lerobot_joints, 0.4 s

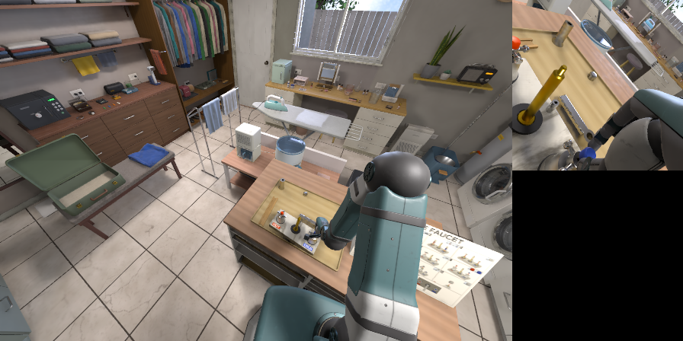R joints -3 43 139 -40 1, 460 39 134, 2 1 -100, 100 5 2, 4, tips 16 33 124, 16 60 126, 6 45 62. Torso joints 847. Base. Camera 17 199 941, 66 22 -71, 32 -95 0
{"j1.pos": -3.3, "j2.pos": 42.6, "j3.pos": 139.2, "j4.pos": -40.0, "j5.pos": 0.8, "grip.pos": 4, "thumb_x.pos": 16.1, "thumb_y.pos": 33.4, "thumb_z.pos": 124.1, "index_x.pos": 15.7, "index_y.pos": 60.1, "index_z.pos": 125.6, "middle_x.pos": 6.2, "middle_y.pos": 44.7, "middle_z.pos": 62.4, "t1.pos": 847.5, "forward.pos": 0.0, "left.pos": 0.0, "turn_left.pos": 0.0}

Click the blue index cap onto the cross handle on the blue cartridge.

{"j1.pos": -3.2, "j2.pos": 44.7, "j3.pos": 138.2, "j4.pos": -41.8, "j5.pos": -1.6, "grip.pos": 0, "thumb_x.pos": 16.5, "thumb_y.pos": 43.5, "thumb_z.pos": 121.1, "index_x.pos": 17.7, "index_y.pos": 49.1, "index_z.pos": 121.9, "middle_x.pos": 6.2, "middle_y.pos": 44.7, "middle_z.pos": 62.3, "t1.pos": 847.5, "forward.pos": 0.0, "left.pos": 0.0, "turn_left.pos": 0.0}
